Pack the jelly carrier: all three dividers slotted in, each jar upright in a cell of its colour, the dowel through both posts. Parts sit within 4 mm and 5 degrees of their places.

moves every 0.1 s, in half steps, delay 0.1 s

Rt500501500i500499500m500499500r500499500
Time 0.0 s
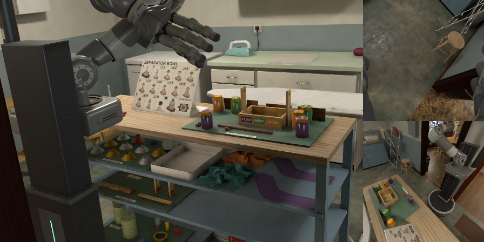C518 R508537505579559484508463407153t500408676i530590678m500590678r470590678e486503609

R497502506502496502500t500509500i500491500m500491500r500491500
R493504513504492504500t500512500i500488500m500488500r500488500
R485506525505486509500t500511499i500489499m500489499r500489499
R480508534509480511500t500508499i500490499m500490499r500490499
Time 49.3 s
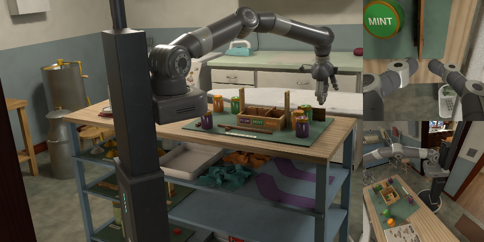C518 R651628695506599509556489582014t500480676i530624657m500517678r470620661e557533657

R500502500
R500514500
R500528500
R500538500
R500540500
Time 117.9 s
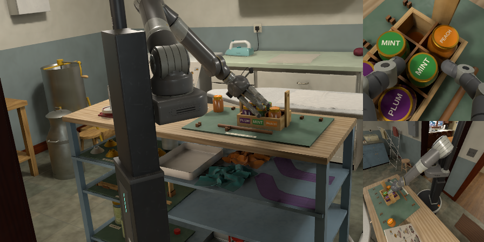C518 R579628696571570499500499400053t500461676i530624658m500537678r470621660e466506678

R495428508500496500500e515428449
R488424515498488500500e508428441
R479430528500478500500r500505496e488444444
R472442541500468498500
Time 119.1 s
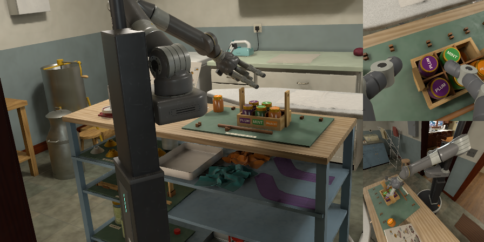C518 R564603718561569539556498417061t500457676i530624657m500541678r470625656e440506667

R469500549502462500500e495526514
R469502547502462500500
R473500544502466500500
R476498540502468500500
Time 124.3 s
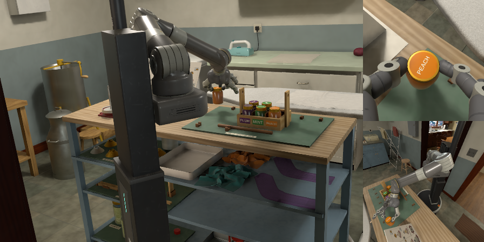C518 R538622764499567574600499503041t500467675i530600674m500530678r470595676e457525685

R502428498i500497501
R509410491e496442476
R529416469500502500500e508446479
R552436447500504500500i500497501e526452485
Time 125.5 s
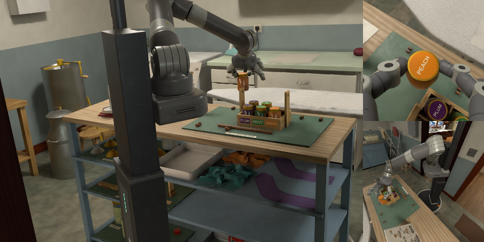C518 R571600731506567574600499493041t500467675i530594676m500530678r470594676e482506680

R569500431500506500500e562498498
R572498425500506500500e566502499
R576498421498508500500
R576502423498508500500
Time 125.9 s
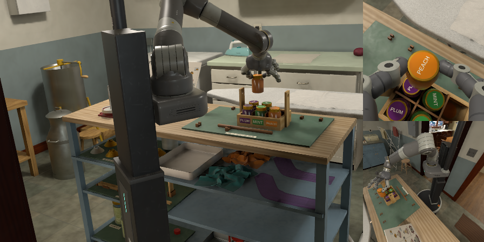C518 R587600715510567574599499488041t500467675i530594676m500530678r470594676e497506679

R572512427500506500500
R565522434500506500500e573520491
R545536454
R523544476500504500500
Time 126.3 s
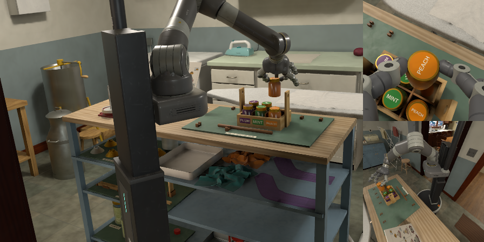C518 R602604700513567573599499484041t500467675i530594676m500530678r470594676e513509677

R507542491
R502534496
R500528500
R498522500
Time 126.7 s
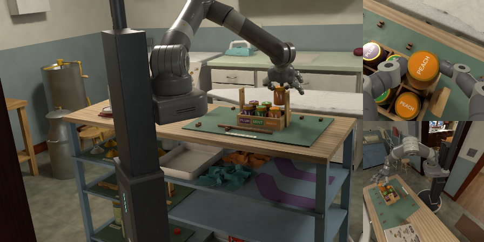C518 R604613698514567573598499483041t500467675i530594676m500530678r470594676e517514678

R498510500
R500502498
hold
hold
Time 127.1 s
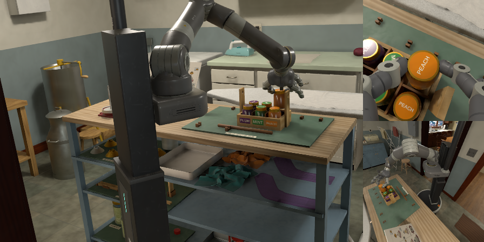C518 R604615699514567573598499482041t500467675i530594676m500530678r470594676e517515679

hold
hold
R498496500
hold
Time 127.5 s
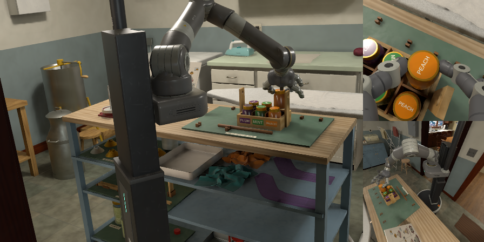C518 R604615698514567573598499482041t500467675i530594676m500530678r470594676e517515679

hold
hold
R500510500e503514506
R498522500
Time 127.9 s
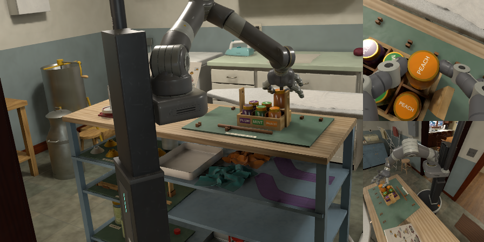C518 R604616699514567573598499482041t500467675i530594676m500530678r470594676e517516679

R498534500
R500538498
R500542498
R500542500
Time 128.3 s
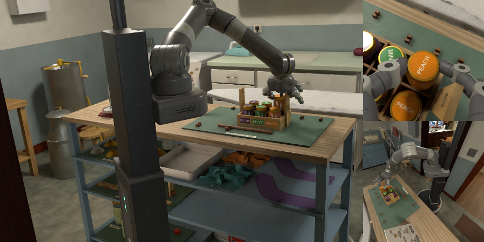C518 R603625699514567573598499482041t500467675i530594676m500530678r470594676e520522681

R500536500
R500526498e508524505
R498520498e504520504
R498514500e504514502
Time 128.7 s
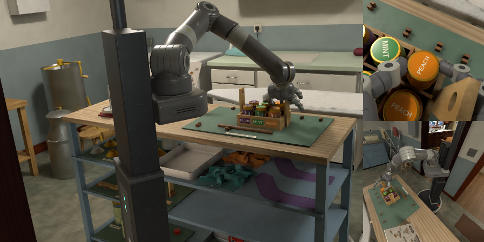C518 R603631699514567573598499482041t500467675i530594676m500530678r470594676e522527682

R500506500
hold
hold
R500500500t500512497m500481495
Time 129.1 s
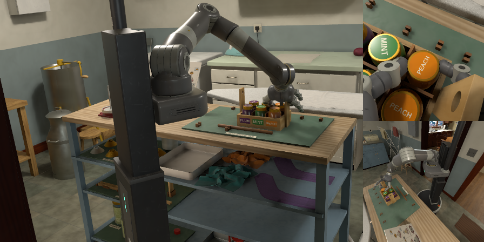C518 R603632698514567573598499482041t500467675i530594676m500530678r470594676e522527682

Rt500504499m500494499
Rt500499500m500501500
Rt500498500m500502500
Rt500497500m500503500
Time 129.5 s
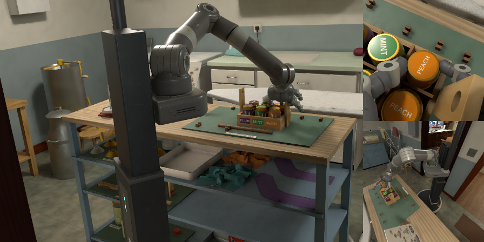C518 R604632698514567573598499482044t500465675i530594676m500533678r470594676e522527682

Rt500496500m500503500
Rt500496500
hold
Rt500497500
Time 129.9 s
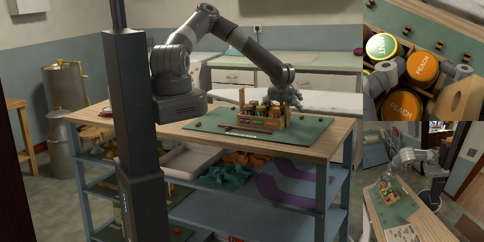C518 R604632698514567573598499482050t500462675i530594676m500535678r470594676e522527682

hold
hold
Rt500498500
hold
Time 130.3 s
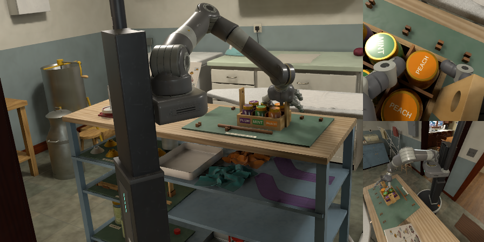C518 R604632698514567573598499482051t500461675i530594676m500535678r470594676e522527682

hold
R498482500
R498462500
R500452500
R500452500t500500501i500507497m500501500r500507497
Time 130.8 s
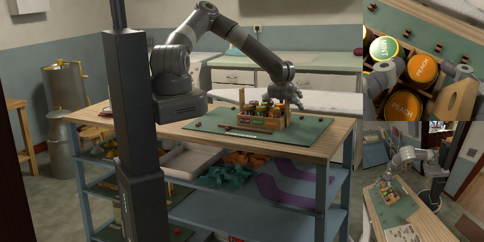C518 R603627699514567573598499482052t500460675i530594676m500535678r470594676e520522681

R502454500i500518490r500516491e487472493
R500456500500498500500i500520489r500517491e486476495
R498454500i500518488m500501500r500516490
R498450500500498500500i500514490r500514490
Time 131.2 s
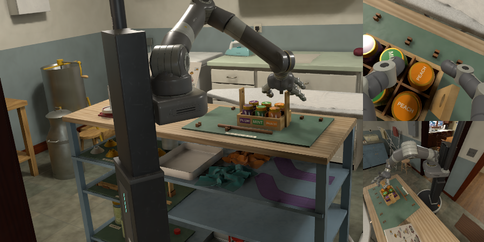C518 R603618699514567573598499483053t500460676i530609669m500536678r470607670e517518680

R488442499496494502500i500510492r500512491
R476436500492488501500r500509493
R459450504486480501500i500502498r500505496e463460488
R449472505480474502500i500501499e462472494
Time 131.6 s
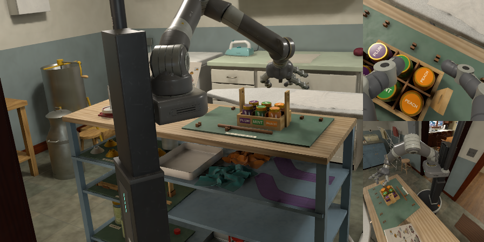C518 R599604698509570571599498489053t500461676i530624658m500537678r470623658e510506676

R445490504480474502500i500501499e466480497
R447498505480474500500i500503497e468484499
R447502505480472500500e468488501
R445506504480472500500e466492502
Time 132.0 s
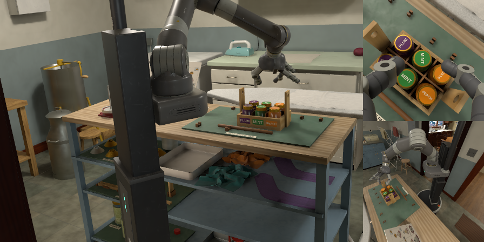C518 R587602699496580560600498509053t500461676i530623659m500537678r470625657e503502676

R441514504480472498500e459496506
R439522506480472496500e457502510
R445540504480474496500e462516516
R453556505482478496500
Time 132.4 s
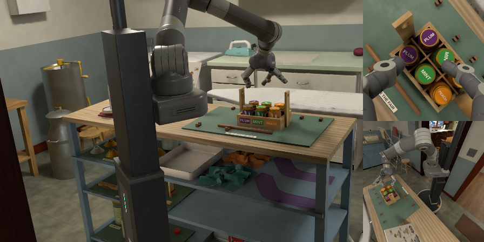C518 R574606700487588545596498530053t500461676i530622659m500537678r470625657e494503678

R472554503490486497500
R490540501496494500500
R498522498
R500506500500500500500
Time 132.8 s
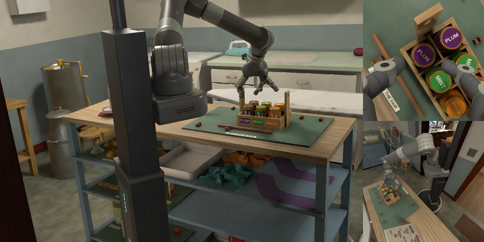C518 R569617700485591538592499538053t500461676i530622659m500537678r470625657e492508681

hold
hold
hold
Rt500492503m500508502
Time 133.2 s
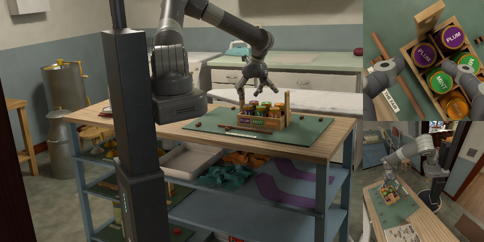C518 R569617700485591538592499538053t500461676i530622659m500537678r470625657e492507681

Rt500475505m500525504
Rt500458503m500541502
Rt500455498m500543498
Rm500531496
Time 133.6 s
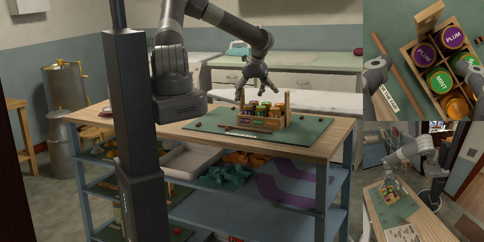C518 R569617700485591538592499538126t500426681i530622659m500574682r470625657e492507681

Rt500481495
hold
Rm500502499
R500496500t500503499i500503498m500497500
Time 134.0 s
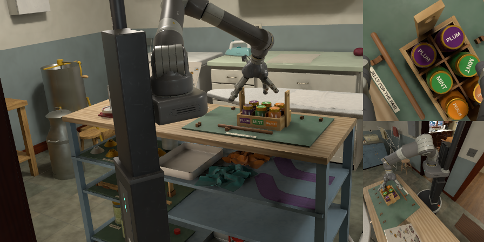C518 R569617700485591538592499538153t500408677i530622659m500590678r470625657e492507681

R498480500500498500500t500511499m500489499
R492462499498496498500m500489499e481480490
R476444500492488495500t500510499m500490499e457472486
R455438503486480495500t500508500m500489500
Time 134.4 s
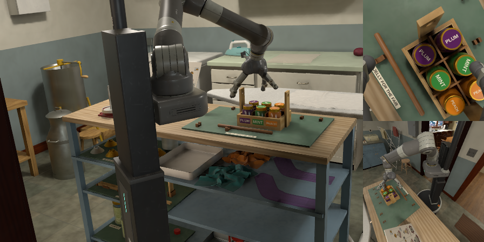C518 R568611700485592536592499540138t500418676i530624657m500579678r470625657e490505679

R443452506483474492500t500508500m500487500
R437472506479472490500t500506500m500487500
R435486505479470488500t500506499m500488500
R435494505481470488500t500507499m500488500e421504488
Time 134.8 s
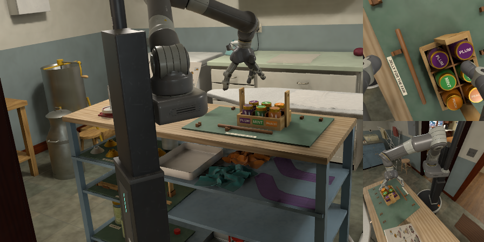C518 R555602701487597521582499557115t500427676i530625657m500564678r470625657e476499675

R433498503481470486500t500508499m500488500e419510488
R435502503483470486500t500509500m500488500e419510484
R439514504485474486500t500509500m500488495
R449530503487478489500t500509500m500488490
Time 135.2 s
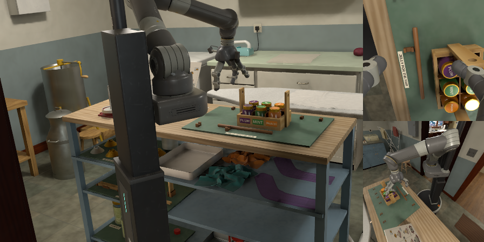C518 R539603701496600505565499576089t500436676i530625657m500548677r470625657e454501671

R466542502491484491500t500510500m500487484
R482548500494490495500t500510500m500488487
R492550501t500510500m500489492
R496550500500498500500t500511494m500490497e496532520
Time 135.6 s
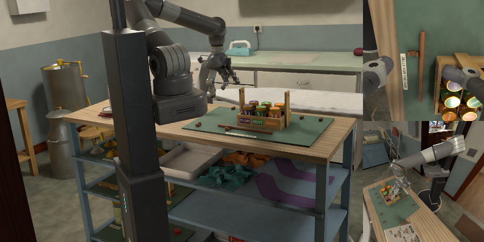C518 R534613702500600500559500581063t500447676i530625657m500532661r470625657e448507672

R498548500t500512489m500494499
R498546500t500512485m500495499
R500544500t500513487m500497500
R500544498t500510491
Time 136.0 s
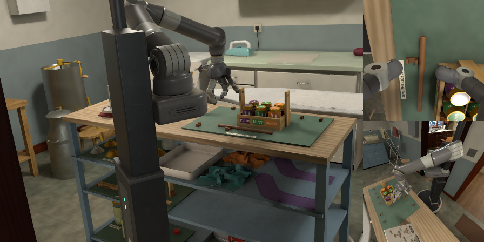C518 R534622702500600500558500581042t500461664i530625657m500526660r470625657e448512675

R500546498t500508496
R500544500t500506499e500532516
R500544500t500505501
R500544500t500504501
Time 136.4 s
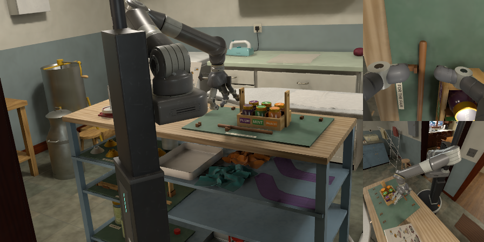C518 R534632702500600500558500581031t500470657i530625657m500524660r470625657e449517679

R500540500
R500532500
R500518500
hold
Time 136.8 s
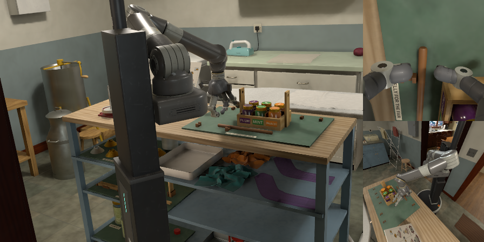C518 R534641702500600500558500581028t500473658i530625657m500524660r470625657e450523681

hold
R500512498
R500526498e497524508
R500538500
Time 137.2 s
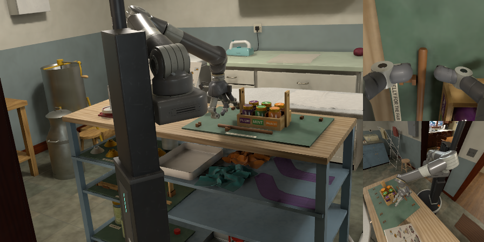C518 R534644702500600500558500581028t500473658i530625657m500524660r470625657e450526683

R500540500
R500532500
R500524498
R500518498
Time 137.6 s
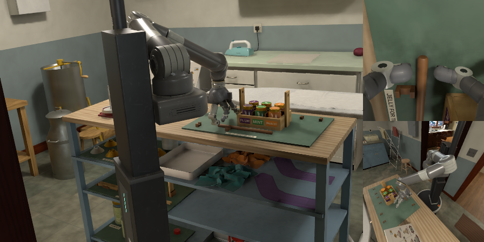C518 R534651702500600500558500581028t500473658i530625657m500524660r470625657e452531685

R500516500
R500510500
hold
hold
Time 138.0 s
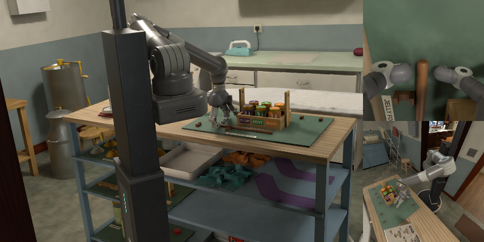C518 R534653702500600500558500581028t500473658i530625657m500524660r470625657e452532685

Rt500503500m500496500
Rt500504500m500495500
Rm500495500
Rt500504500m500495500
Rt500504500m500495500
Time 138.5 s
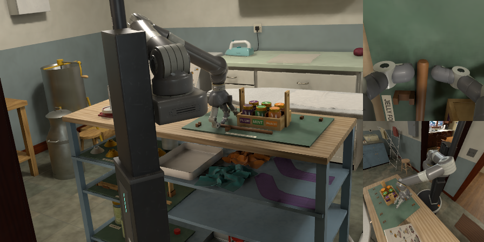C518 R534653702500600500558500581021t500476658i530625657m500520660r470625657e452532685

Rm500495500
Rt500504500m500495500
Rt500504499m500495500
Rt500505499m500495500
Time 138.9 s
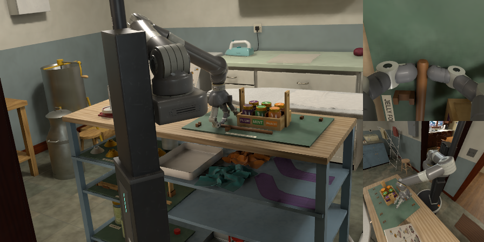C518 R534653702500600500558500581011t500480659i530625657m500514660r470625657e452532685

Rt500500499m500498499
Rt500501498i500497503m500496497r500498501
Rt500503497i500493506m500493495r500494505
R500500500t500504497i500493506r500493506
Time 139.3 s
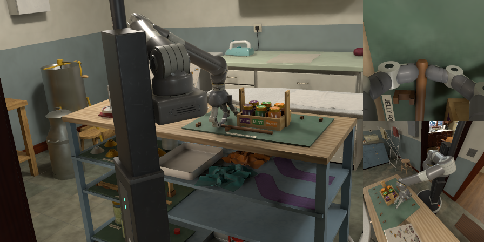C518 R534653702500600500558500581009t500481658i530624657m500513660r470624658e452532685

R500492500t500505498i500492506m500492496r500492506
R500484500i500492506r500492506
R500480500i500492506r500492506
R500480500i500492505r500492505
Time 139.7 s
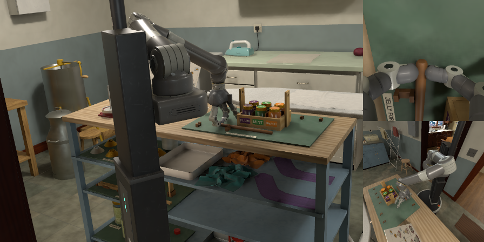C518 R534651702500600500558500581008t500481658i530614666m500512660r470614666e452530684

R500472500i500492505r500492505e491488493
R500464500i500492505r500492505
R500460500i500492505r500492505
R500464498i500492504r500492504
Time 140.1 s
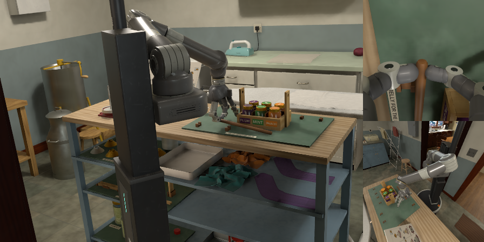C518 R534644702500600500558500581008t500481658i530605672m500512660r470605672e450525682

R500478498
hold
Ri500496502r500496501
hold
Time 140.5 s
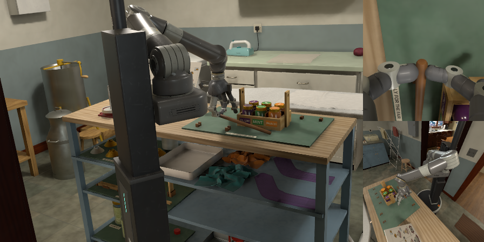C518 R534640702500600500558500581008t500481658i530598675m500512660r470597675e450523682

hold
R500500500
R493502507500500498500
R480504516
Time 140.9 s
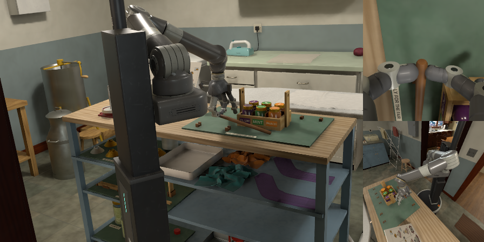C518 R533641702500600500558500581008t500481658i530594677m500512660r470594676e449524681

R467504527502500496500
R458506536504502496500e455514485
R452508539506502497500e453518483
R452508539506502497500e456516481
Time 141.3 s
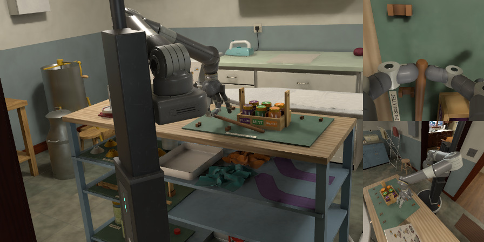C518 R526642708502600502559497581008t500481658i530594677m500512660r470594676e444525679

R452508539504502496500e458516482
R454508539504502496500e464510482
R454508539506500497500e478488482
R452508537506500497500e492470483
